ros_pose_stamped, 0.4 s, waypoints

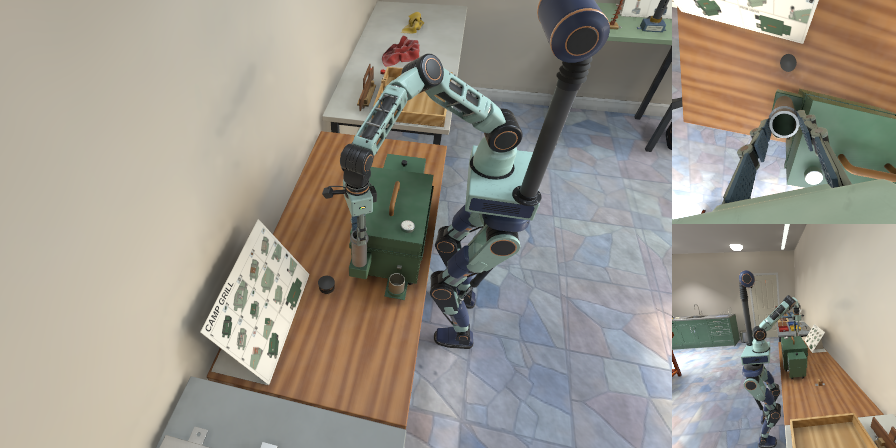R 412 422 310, -1 0 -100, 47 -88 0, 47. Base. Camera 216 1275 1304, 20 -65 -74, -97 -25 -5
pose: {position: {x: 0.4120, y: 0.4216, z: 0.3095}, orientation: {x: -0.970, y: -0.242, z: 0.003, w: 0.001}}
gripper: {position: 0.0469}
base: {forward: 0.0000, left: 0.0000, turn_left: 0.000}

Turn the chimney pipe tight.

pose: {position: {x: 0.4124, y: 0.4219, z: 0.3093}, orientation: {x: -0.982, y: 0.189, z: 0.002, w: -0.003}}
gripper: {position: 0.0375}
base: {forward: 0.0000, left: 0.0001, turn_left: 0.000}
